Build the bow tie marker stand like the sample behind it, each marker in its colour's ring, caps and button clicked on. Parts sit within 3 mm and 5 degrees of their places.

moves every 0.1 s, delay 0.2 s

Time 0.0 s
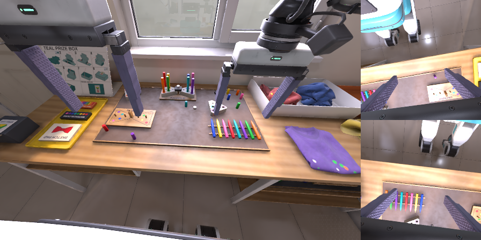C547 R544561314500600500400500509128e607505274 L461543299500600500400500509128e392489271

hold
R500497500 L500497500
R500490500e500491500 L500490500e500491500
R500483500e500482500 L500483500e500482500
R500481500e500479500 L500481500e500479500
R500485500e500483500 L500485500e500483500
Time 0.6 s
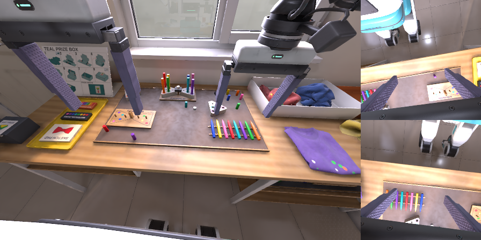C547 R544560314500600500400500509128e606506274 L461542299500600500400500509128e392490271

R500491500e500490500 L500491500e500490500
hold
L500500500
hold
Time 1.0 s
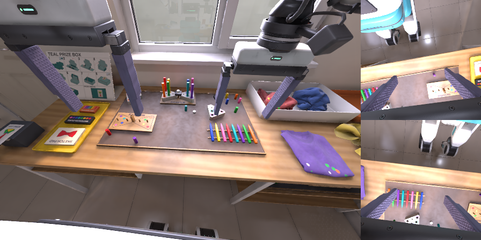C547 R544561314500600500400500509128e607505274 L461543299500600500400500509128e392489271

hold
B502500500
B510500501
B523500504
B538500506
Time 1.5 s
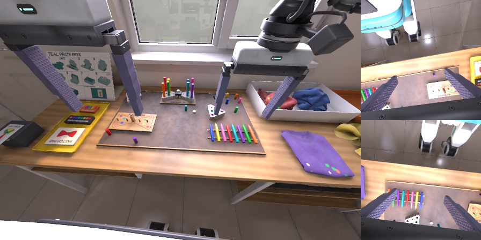C547 R544560314500600500400500509128e607505274 L461543299500600500400500509128e392489271

B550500507
B557501508
B559501509
B556500509
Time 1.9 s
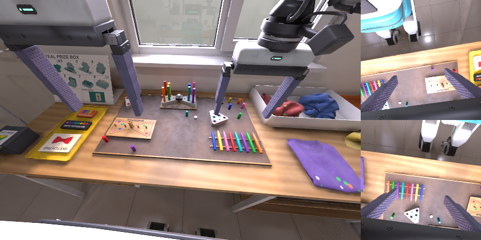C547 R544560314500600500400500509128e607505274 L461543299500600501400500509128e392489271

B550500508
B541500506
B528500504
B513500502
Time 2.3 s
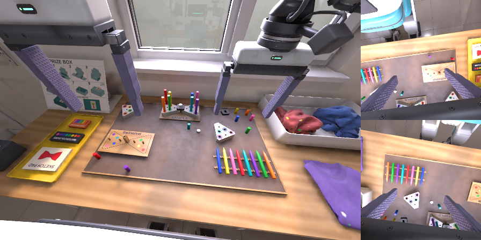C547 R544561314500600500400500509128e606505274 L461543299500600500400500509128e392488271

hold
hold
hold
hold
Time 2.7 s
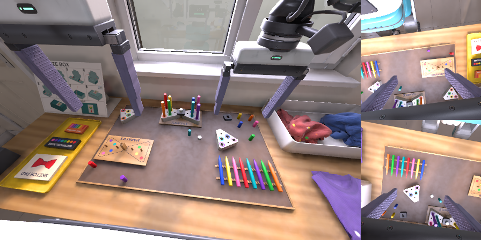C547 R544560314500600500400500509128e606505274 L461543299500600500400500509128e392488271

hold
hold
R503492504500500500483 L497493503500500500460
R507485510 L492486508500500500460
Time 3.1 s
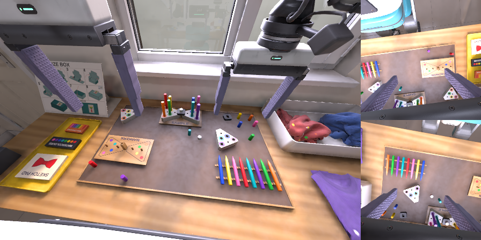C547 R544561314500600500400500509128e607505274 L461543299500600500400500509128e392488271

R516488522 L482487517500500500460
R523497531500499500500 L472493526500500500460
R523517531 L467501532500501500460
R518535525500499500500 L466508532500501500460e489513500
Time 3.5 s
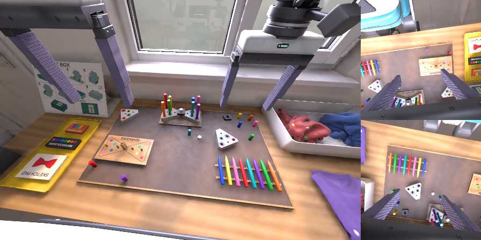C547 R549556321500600500400500509111e606505275 L456538304500600500400500509089e390491271

R513546517 L471521527500500501460
R508550511501498500500e506519503 L478534521501500501478
R505552507 L484543515501501501500
R503552504501499500500 L488546511
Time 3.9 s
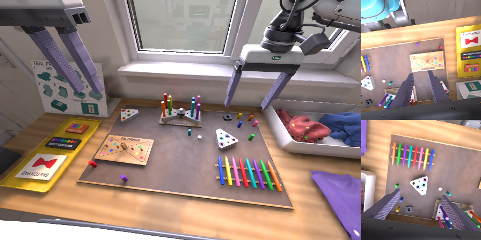C547 R555569330500600499400500508111e608512277 L444543316500600499400500510031e386496271

R502552503501499500500 L492548508
R502552502 L494549506500501500500e492517501
R501550502500499500500 L496549504e494514501
R501547501500499500500 L497548503
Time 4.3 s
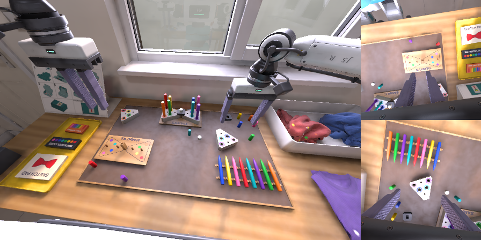C547 R557592332500600500400500505111e610521278 L438563321500600500401500511028e381505273

R500538500 L498548502
R500528500 L498549502
R500514500 L499547501501501499500
R500504500 L499543501e500512505
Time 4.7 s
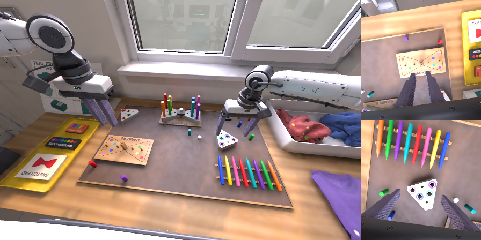C547 R557612332500600499400500504111e609530280 L436584322499600499401499512028e379512274

L500535500
L500525500500500500500
L500513500
hold
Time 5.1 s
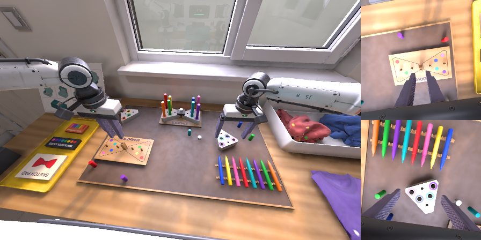C547 R557615332500600500400500504111e609532280 L436603323500600500401500513028e379518277

hold
hold
L500500500
L500504500
L499510500e498510501
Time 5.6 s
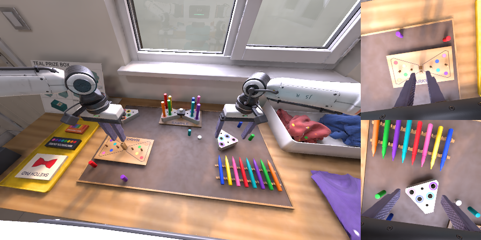C547 R557615332500600500400500504111e609532280 L436606323500600500401500513028e379519277

L499515500e498514502
L499518500e501508503
L500519500e502507504
L500519500e502507504
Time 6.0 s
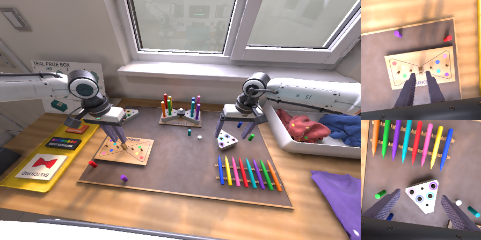C547 R557616332500600500400500504111e609532280 L436610323500600500401500513028e379523278

L500517500
L500513500
L500507500
L500503500
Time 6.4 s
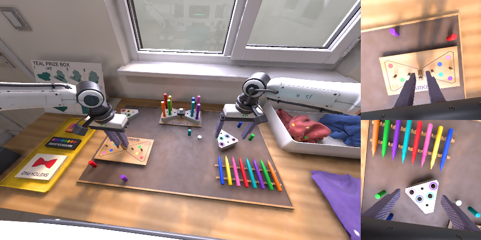C547 R557615332500600500400500504111e609532280 L436618323500600500401500513028e380525279

hold
hold
L500500500500500500472
hold
hold
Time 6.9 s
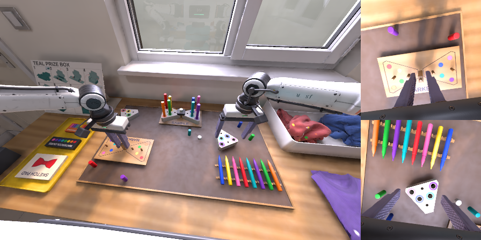C547 R557615332500600500400500504111e609532280 L436620323500600500401500513028e380526280

hold
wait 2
L500498500
L501490500500502500500
L502480499500505500500
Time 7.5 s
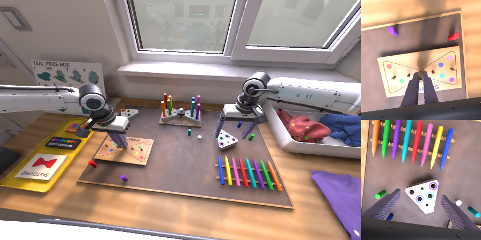C547 R557615332500600500400500504111e609532280 L436620323500600500401500513012e380526280

L506473500501510500500
L511471502502514499500
L513470500501517500500
L512476500500518500500
